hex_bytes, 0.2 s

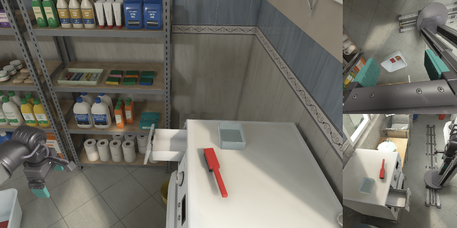R -390 642 480, 0 100 0, -5 0 -100, 94. Base. Camera 1869, 0 61 79, 100 0 0

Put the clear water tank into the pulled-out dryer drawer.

8F88278018058547816CF800800800
